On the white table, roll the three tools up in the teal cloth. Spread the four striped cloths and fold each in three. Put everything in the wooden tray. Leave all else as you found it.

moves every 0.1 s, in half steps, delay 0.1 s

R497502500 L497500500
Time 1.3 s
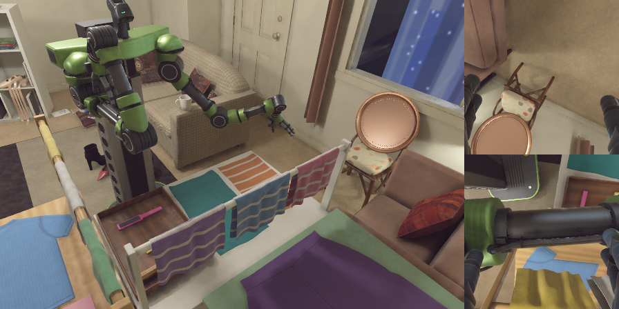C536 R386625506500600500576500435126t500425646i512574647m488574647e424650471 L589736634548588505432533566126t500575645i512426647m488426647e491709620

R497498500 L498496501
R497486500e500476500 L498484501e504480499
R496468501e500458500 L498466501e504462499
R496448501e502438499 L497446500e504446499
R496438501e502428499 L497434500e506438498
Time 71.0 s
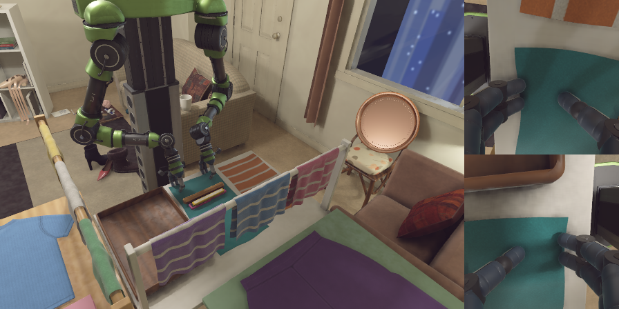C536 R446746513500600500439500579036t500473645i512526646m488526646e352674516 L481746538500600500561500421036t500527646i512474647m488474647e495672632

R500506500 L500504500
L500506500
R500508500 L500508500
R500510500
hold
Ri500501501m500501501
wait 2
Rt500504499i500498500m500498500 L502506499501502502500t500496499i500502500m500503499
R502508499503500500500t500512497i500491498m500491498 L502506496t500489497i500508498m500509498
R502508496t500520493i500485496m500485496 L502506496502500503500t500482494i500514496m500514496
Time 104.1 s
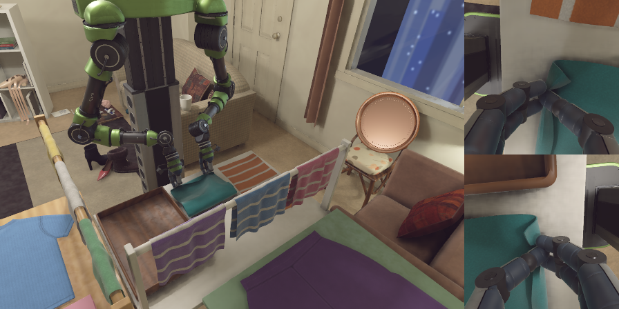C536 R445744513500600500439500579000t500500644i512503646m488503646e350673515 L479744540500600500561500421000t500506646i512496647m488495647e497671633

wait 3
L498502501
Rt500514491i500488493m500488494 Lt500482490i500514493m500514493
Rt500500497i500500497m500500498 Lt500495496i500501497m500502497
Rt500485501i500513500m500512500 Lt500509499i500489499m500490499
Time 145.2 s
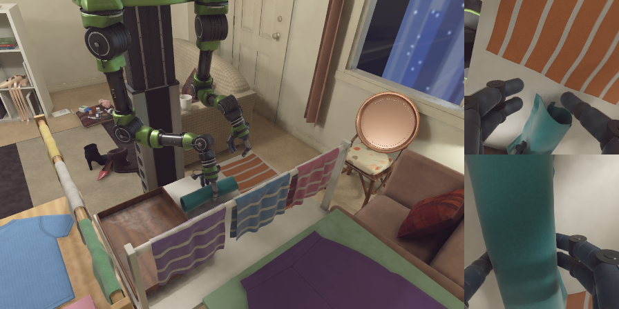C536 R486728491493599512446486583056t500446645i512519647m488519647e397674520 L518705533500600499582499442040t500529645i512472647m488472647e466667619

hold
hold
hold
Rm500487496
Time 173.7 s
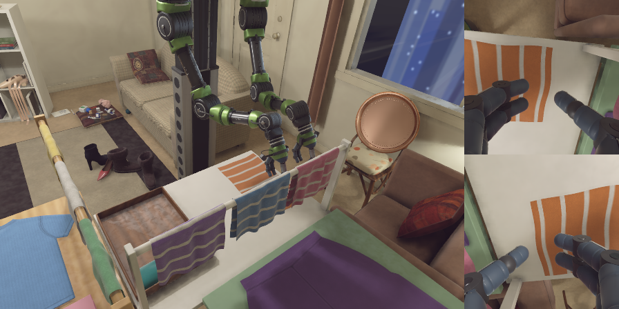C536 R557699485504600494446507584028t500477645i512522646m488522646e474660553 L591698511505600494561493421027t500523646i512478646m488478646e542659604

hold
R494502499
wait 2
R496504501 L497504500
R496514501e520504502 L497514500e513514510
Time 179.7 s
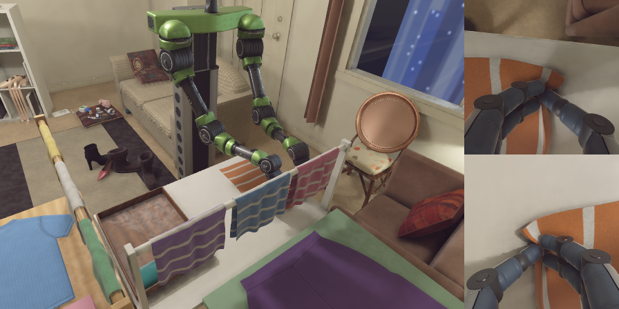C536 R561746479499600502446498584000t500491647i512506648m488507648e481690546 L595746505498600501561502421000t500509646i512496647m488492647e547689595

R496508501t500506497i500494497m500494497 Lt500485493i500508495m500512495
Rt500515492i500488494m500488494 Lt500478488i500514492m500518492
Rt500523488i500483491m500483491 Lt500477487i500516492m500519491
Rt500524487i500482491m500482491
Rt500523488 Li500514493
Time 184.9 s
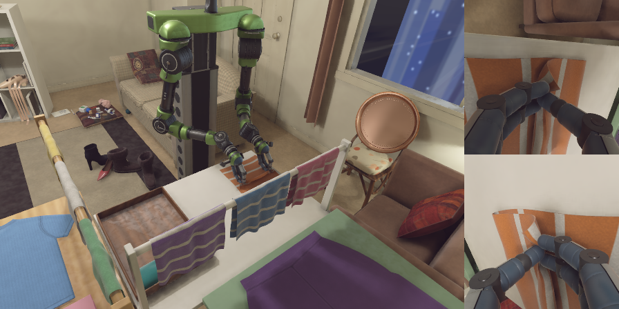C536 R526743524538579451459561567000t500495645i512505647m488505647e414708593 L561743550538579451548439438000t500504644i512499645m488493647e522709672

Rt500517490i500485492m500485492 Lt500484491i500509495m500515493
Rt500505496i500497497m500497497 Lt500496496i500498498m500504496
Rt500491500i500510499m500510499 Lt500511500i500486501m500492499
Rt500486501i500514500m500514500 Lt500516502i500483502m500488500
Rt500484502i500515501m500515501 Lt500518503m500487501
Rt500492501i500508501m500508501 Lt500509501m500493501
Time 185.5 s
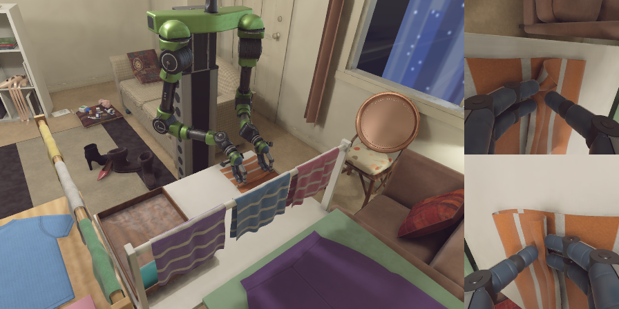C536 R526743524538579451459561567018t500482645i512516646m488517646e414708593 L561743550538579451548439438017t500518645i512484646m488483646e522709672

Lt500503500
Lt500499500
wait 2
R494502502 L494502502t500501500i500499500
R492500506503500500500t500499500i500501500m500501500 L491500507501500502500i500498500m500499500
R487494513505500503500 L486494514505500503500
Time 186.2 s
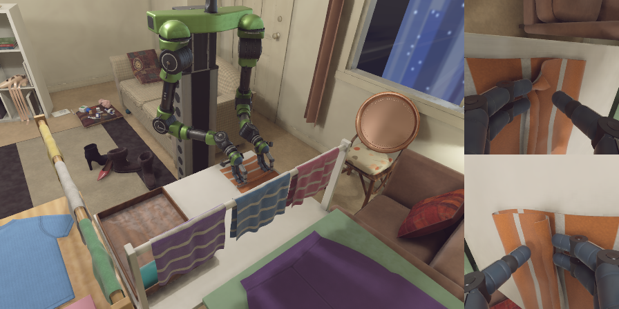C536 R526743525538579451459561567023t500479646i512519647m488519647e414708593 L561743551538579451548439438022t500520646i512481647m488481647e522709672

R482488516507500505500t500498500i500502500m500502500 L481490521507502505500t500502500i500498500m500498500
R479482522508500507500t500499500i500501500m500501500 L477484523509502505500t500501500
R477476523511500507500t500499500i500501500m500501500 L479478525512500508500t500501500
R477466523514500512500 L479466525516500510500
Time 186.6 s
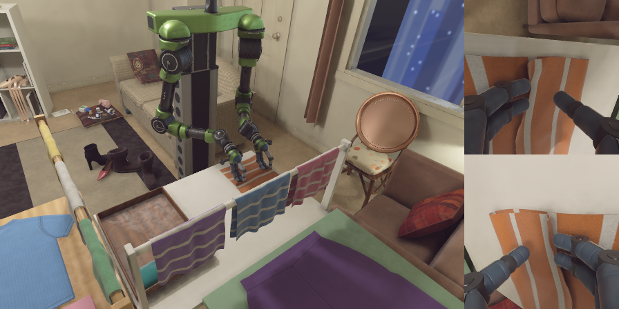C536 R524740528536581454457558569026t500478646i512521647m488521647e412707593 L558741554535582454550442435026t500522646i512479647m488479647e523708675

R477458523520500515500t500499500i500501500m500501500 L477458523520500515500t500501500i500499500m500499500
R477456523521500517500 L476456524522500515500
R477462526524498517500 L474462526524500517500
R476474527525498519500 L472476530525500519500
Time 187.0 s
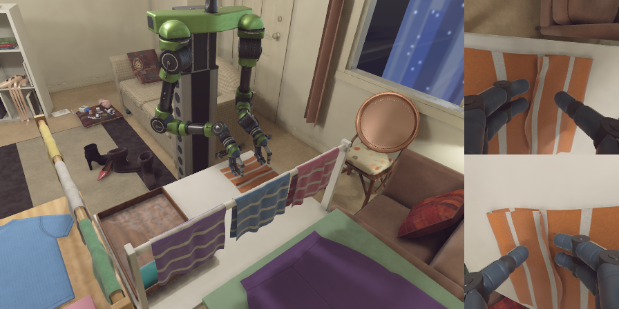C536 R520734532529588462454548575028t500477646i512522647m488522647e412708593 L555734558529588463554453430028t500523646i512478647m488478647e523709673

R475488530526498520500 L471488531526500520500
R475496533527500522500 L471496534526500520500
R473502534527500522500 L470502536529502520500
R473508537527500522500 L471508541529502520500
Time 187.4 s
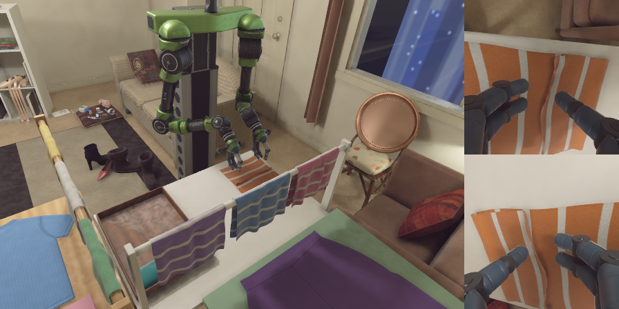C536 R517732538520595475449531580028t500477646i512522647m488522647e415709592 L551732564519595475558469425028t500523646i512478647m488478647e523709670

R473512540527500522500 L471512544529500520500
R474516544529500520500 L472516545527500522500
R474520544528500519500 L470520546526500520500
R475522540524500517500 L474522541524500517500
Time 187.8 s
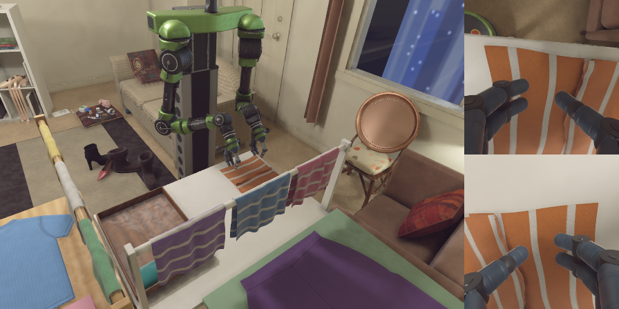C536 R512733545508599490447513584028t500477646i512522647m488522647e418709591 L547733571508599490561487422028t500523646i512478647m488478647e522709669

R481522531518500514500 L476520534518500514500
R486516518 L485514522513500510500
R492510509507500505500
L495504504504500502500
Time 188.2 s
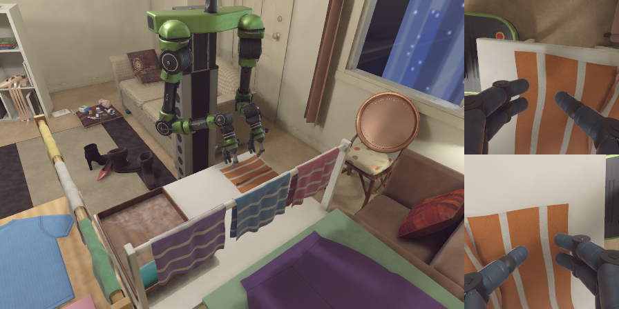C536 R510736550501600499446501584028t500477646i512522647m488522647e419709590 L544736577500600499561499421028t500523646i512478647m488478647e522709669

hold
hold
R493510501 L494510502
R489518506501500502500 L491518507
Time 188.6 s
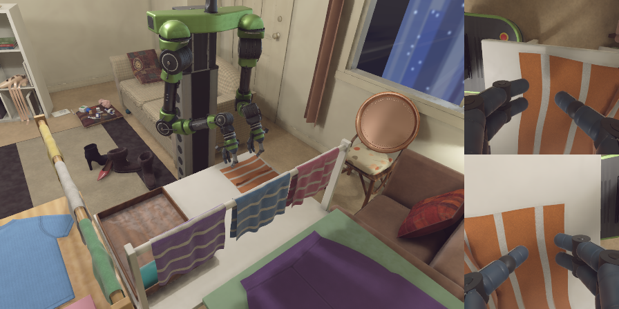C536 R509736551500600500446500584028t500477646i512522647m488522647e419709590 L543736577500600500561500421028t500523646i512478647m488478647e522709669

R484528512 L487528513503500500500
R480532516504498502500 L484532515504500502500
R481534515504498502500 L484534515
R483534514 L484534512504500502500
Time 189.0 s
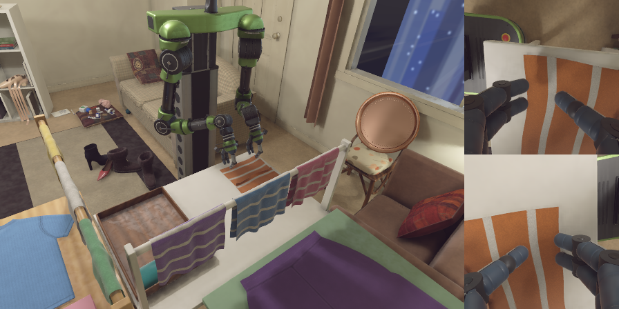C536 R507740553499600502446498584028t500477646i512522647m488522647e415709591 L542741579499600501561502421028t500523646i512478647m488478647e522709672

R491532507502500503500 L489530509
R492528503 L492526503502500503500
R494524499 L496522501501500502500
R496520498 L497520500
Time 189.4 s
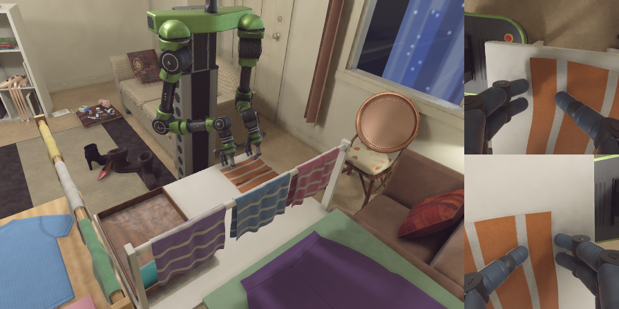C536 R506745555498600502446497584028t500477646i512522647m488522647e414708591 L541745580498600503561504421028t500523646i512478647m488478647e522708673

R498516497 L497516500
R498512497
hold
hold
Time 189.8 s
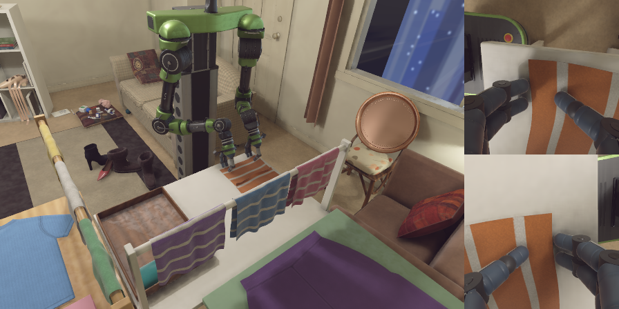C536 R506746554498600502446497584028t500477645i512522647m488522647e414708591 L541746580498600503561503421028t500523645i512478647m488478647e522708674

hold
Rt500504500i500494500m500495500 L497506500t500495500i500505500m500506500
hold
Rt500504500i500494500m500495500 Lt500495500i500505500m500506500
Rt500505500i500494500m500494500 Lt500495500i500506500m500506500
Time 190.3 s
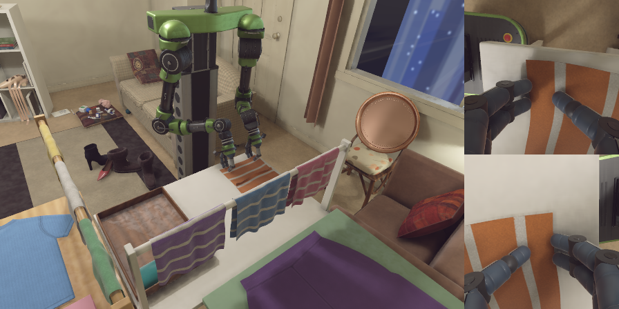C536 R506746554498600502446497584020t500480645i512517647m488518647e414708591 L541746580498600502561503421019t500519645i512482647m488483647e522708674

Ri500494500m500495500 Lt500495500i500505500m500506500
Rt500505500i500494500m500494500 Lt500495500i500506500m500506500
Rt500505500i500494500m500494500 Lt500495500i500506500m500506500
Rt500505500i500494500m500494500 Lt500495500i500506500m500506500
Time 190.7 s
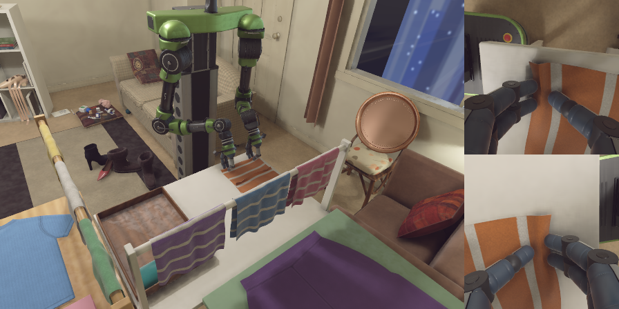C536 R506746554498600502446497584009t500484645i512510647m488511647e414708591 L541746580498600502561503421008t500515646i512489647m488490647e522708674

Rt500505500i500494500m500494500 Lt500495500i500506500m500506500
Rt500505500i500494499m500494499 Lt500495500i500506500m500506500
Rt500505500i500494499m500494499 Lt500495500i500506500m500506500
Rt500505500m500494500 Lt500494499i500507499m500505499
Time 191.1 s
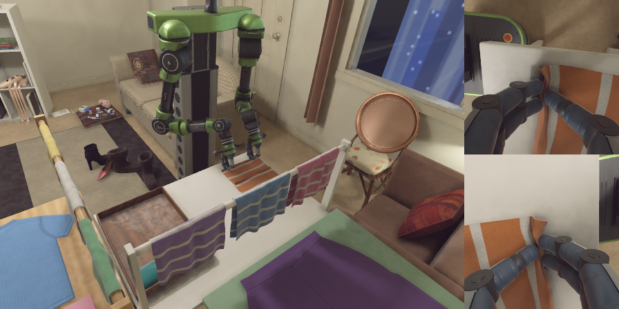C536 R506746554498600502446497584000t500488646i512505647m488506647e414708591 L541746580498600502561503421000t500512646i512494648m488496648e522708674

Rt500502499i500498499m500496499 Lt500497499i500504499m500503499
Rt500510496i500492496m500492496 Lt500488495i500510495m500510495
Rt500518491i500485493m500486493 Lt500481490i500516492m500516492
Rt500524487i500481490m500482490 Lt500476487i500520490m500519490
Rt500523488
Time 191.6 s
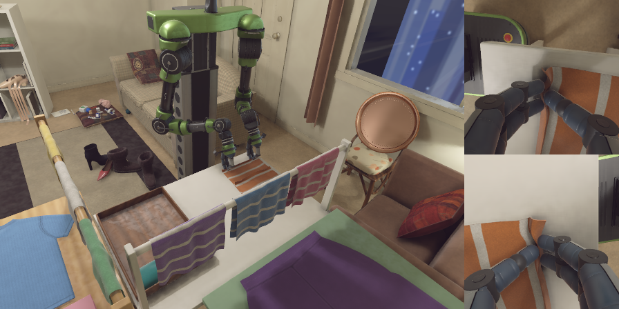C536 R506746555498600502446497584000t500489646i512504647m488505647e414708591 L541746580498600502561503421000t500511646i512495648m488497647e522708674

Rm500482491
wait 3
R495502497 L496502498
R496496495503500500500 L496496498
R498486494 L499488496503500500500
R503476490503500500500 L502478493504500502500
R503468488504500502500 L504468489505500503500
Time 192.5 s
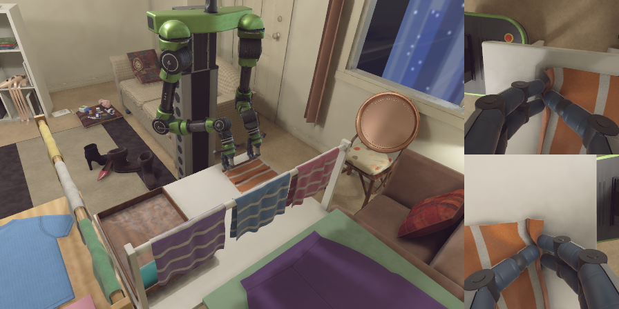C536 R506744554498600503446496584000t500489646i512504647m488505647e415708591 L541744580498600503561504421000t500511646i512494648m488497647e522709672

R506464485507500505500 L506462485507500505500
R510456477509500508500 L511456478511500507500i500520490
R515452470513500510500 L517450474513500510500
R521450463514500512500 L521448465514500512500
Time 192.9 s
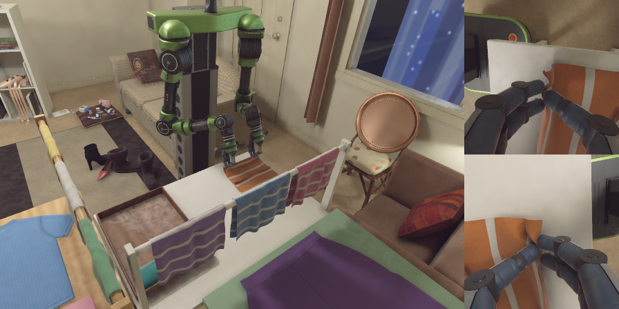C536 R508738552496600507446492584000t500489646i512504647m488505647e419709590 L542738578494600507561509421000t500511646i512494648m488497647e522710667

R525450457516500513500 L525450460516500510500
R528456455516500513500 L526456456517500512500
R530462451518500514500 L530462454517500512500
R532470447518500514500 L533470448518500514500
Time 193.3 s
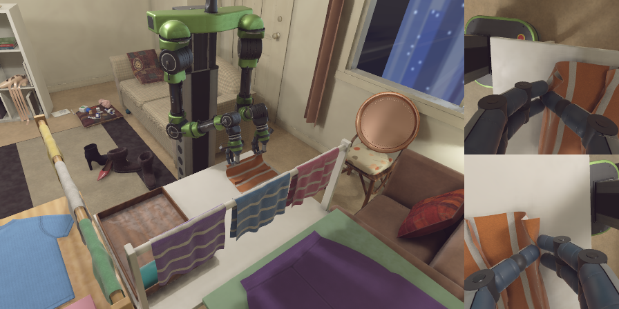C536 R513730545488598517447480583000t500489646i512504647m488505647e438711583 L547730571487598516560521423000t500509645i512498646m488497647e524711647

R535476441518500514500 L536474443518500514500
R538480439518498514500 L540480440518500514500
R540486438518500514500 L541486439518500514500
R540494438517500515500 L541494439518500514500
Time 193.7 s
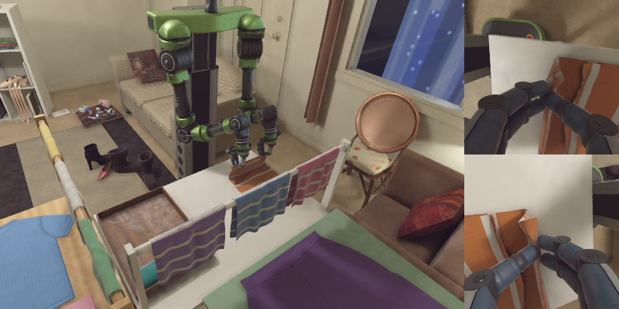C536 R519726536480594527449467580000t500489645i512504647m488505647e453709573 L553726562479594526558533425000t500509645i512498646m488497647e529709630

R540504438516500513500 L541502439517500512500i500515491
R538514439516500513500 L541512439517500512500
R538522439517500512500 L540522440517500512500
R537528440517500512500 L538528442517500512500
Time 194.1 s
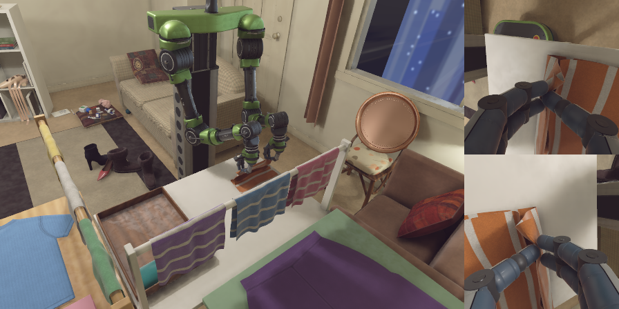C536 R526727527473590535452456576000t500489645i512504647m488505647e464704564 L560727553473589536555545429000t500509645i512499646m488497647e535704617

R535532441516500510500 L538532445514500512500
R532534447513500510500 L535532447513500510500
R530534451512500508500 L533532451512500508500
R526534456512500508500 L529532456512500508500i500515492
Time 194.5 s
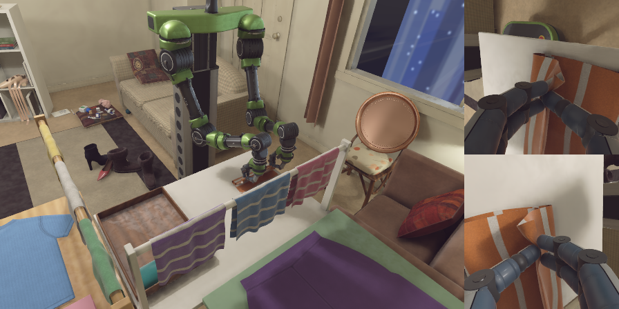C536 R532732518467584543456446572000t500490645i512504647m488505647e472699555 L566732544467584543551554434000t500509645i512499646m488497647e541698607

R525532460511500507500 L526534459511500507500
R523532464509500508500 L523534464509500508500
R518530468508500507500 L521532468508500507500
R514528473 L517528474
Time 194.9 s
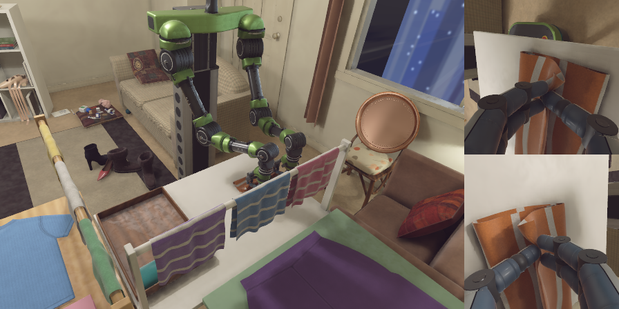C536 R536736512463579548458440568000t500490645i512504647m488505647e479693549 L570737538463579548548561437000t500509645i512499646m488497647e545692599

R511526478 L514526479
R508524481 L511522481
R506522485 L509522485
R504518489 L506518488
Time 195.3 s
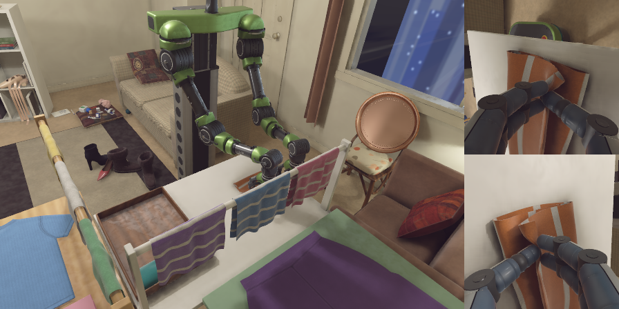C536 R538740509462579549459438567000t500490645i512504647m488505647e481690546 L573740535462578549548562438000t500509645i512499646m488497647e547689595

R502514493 L502514493
hold
R496506498
hold
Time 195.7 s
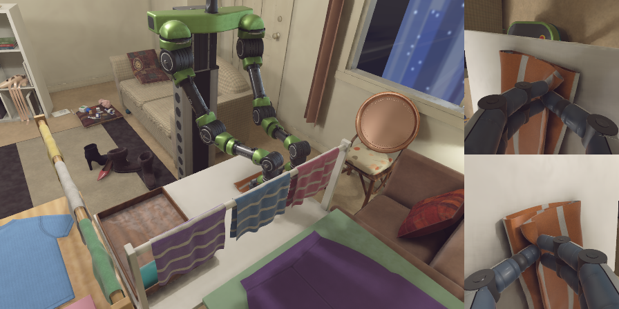C536 R539742508462579549459439567000t500490645i512504647m488505647e482689545 L573742534462579549548562438000t500509645i512499646m488497647e548688595

L497502500
R497502500
hold
Rt500519490i500485492m500484491 Lt500482490i500512493m500515492
Rt500508496i500497497m500496496 Lt500493495i500501497m500503496
Rt500495500i500510500m500509499 Lt500506500i500487500m500489499
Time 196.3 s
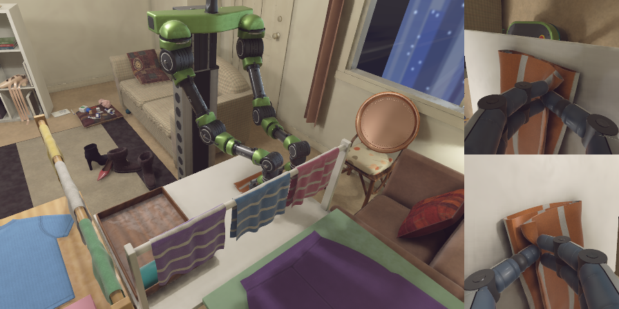C536 R539742508463579549459439567000t500490645i512504647m488505647e482689545 L573742534462579549548562437000t500509645i512498646m488497647e548688595

Rt500490501i500515500m500513500 Lt500511501i500483501m500484500
Rt500488501i500515500m500514500 Lt500513502i500483501m500483501
Rt500493501i500509500m500508500 Lt500508501i500491501m500491501
Ri500503500m500503500 Lt500502500i500497500
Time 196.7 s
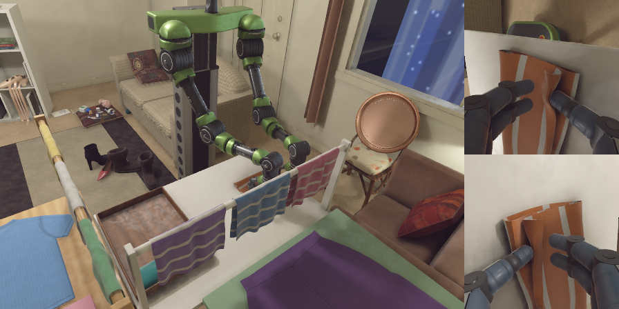C536 R539742508463579549459439567022t500480645i512519646m488519646e482689545 L573742534462579549548562437022t500520646i512481646m488481647e548688595

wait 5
R497500502
hold
hold
hold
R499500498496500495500 L500500497496500495500
R501498494491500492500 L502498493491500492500t500501500
